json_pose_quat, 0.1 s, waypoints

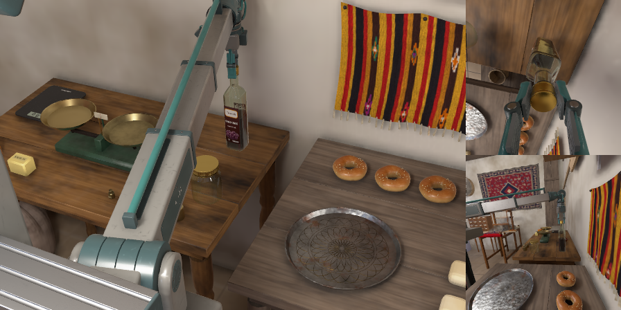R 949 236 279, 1 0 -100, 95 30 0, 31. Camera -529 -526 1202, 71 37 -60, 43 -90 -5
{"arm": {"position": [0.949, 0.236, 0.279], "rotation": [0.004, 0.591, 0.807, 0.000], "gripper": 0.031}}

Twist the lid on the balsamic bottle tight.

{"arm": {"position": [0.950, 0.236, 0.278], "rotation": [0.003, 0.570, 0.822, 0.000], "gripper": 0.000}}
